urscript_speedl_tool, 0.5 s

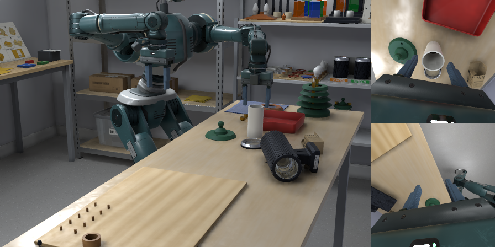R -94 322 1657, 0 100 0, -81 0 59, 61. L 261 430 1840, -1 100 0, 92 1 -39, 73. Base. Camera 1311, 0 27 96, 100 1 0

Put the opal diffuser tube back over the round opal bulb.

speedl(in_tool([0.000, 0.000, 0.000, 0.00, 0.00, 0.00]), a=5) # right
rq_move(114) # right
speedl(in_tool([0.000, 0.002, 0.022, 0.00, 0.00, 0.00]), a=5) # left
rq_move(85) # left
set_base([0.000, 0.000, 0.000])
